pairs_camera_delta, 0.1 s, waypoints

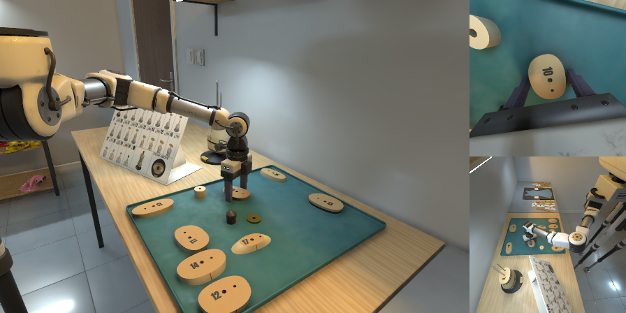R 5 115 865, -2 93 37, 54 -30 78, 75. Base. Camera 447, 2 -93 -37

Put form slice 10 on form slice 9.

position x=+0 y=-2 z=+0 rotation rx=+5.1 ry=-2.9 rz=+7.4 | base forward=+0 left=+0 turn_left=+0.0
